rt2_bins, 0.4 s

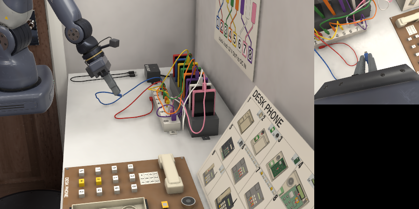R 392 -169 934, 46 -24 -85, -13 -97 20, 11. Base. Camera 312 -1496 1535, 14 88 -44, 99 -17 -1

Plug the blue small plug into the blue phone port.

0 142 155 140 118 154 180 255 128 128 128
